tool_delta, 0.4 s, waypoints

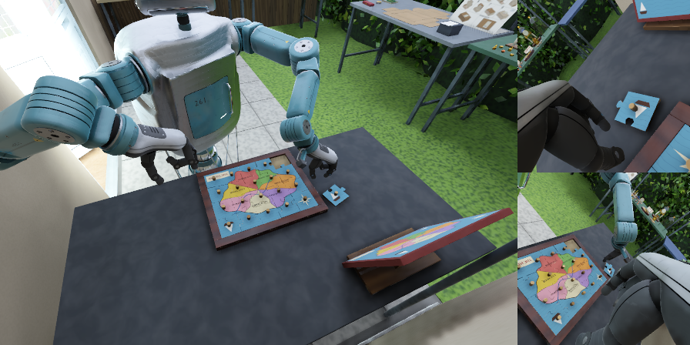R -176 368 331, 1 100 0, 84 0 54, 40, tips 16 9 124, 15 84 126, 6 44 74. L 202 600 520, -1 100 1, -99 -1 -15, 15, tips 15 -25 125, 16 -68 125, 7 -43 73. Base. Camera 677, -1 75 66, 100 1 0

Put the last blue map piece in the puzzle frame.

R499500500500500500501t500500500i500500500m499499500 L540445530501501535499t500499500i500500500m500500500 B500500500
